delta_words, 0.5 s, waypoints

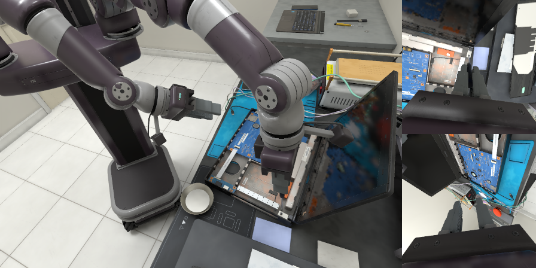R -8 356 407, 85 49 20, -53 73 43, 31. L 129 403 218, 14 98 -17, -46 -9 -88, 11. Camera 1291, -7 73 68, 99 10 0

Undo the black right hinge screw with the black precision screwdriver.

R right 0 L down 12 near 2 close 11
